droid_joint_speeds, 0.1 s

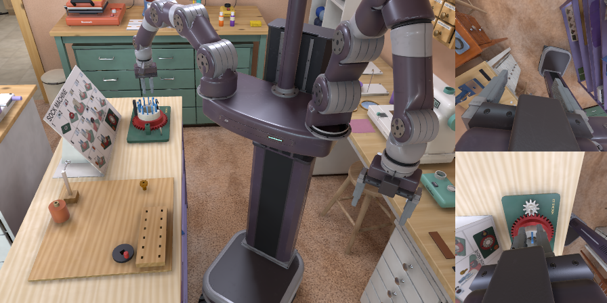R joints 109 59 25 52 0 43 26, -112 -673 958, -1 -1 -100, -71 70 0, 23. L joints 43 13 3 130 0 33 -43, 271 388 1155, 0 0 -100, 0 -100 0, 94. Torso joints 866. Base. Camera 924 372 1738, -68 -40 -62, -53 85 3

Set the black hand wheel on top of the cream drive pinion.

[-0.32, -0.84, 0.50, 0.87, -0.05, -0.49, -0.97, 0.75, -0.01, -0.02, 0.00, 0.02, 0.00, 0.00, 0.01, 0.00, -0.001, 0.000, 0.000, 0.00]
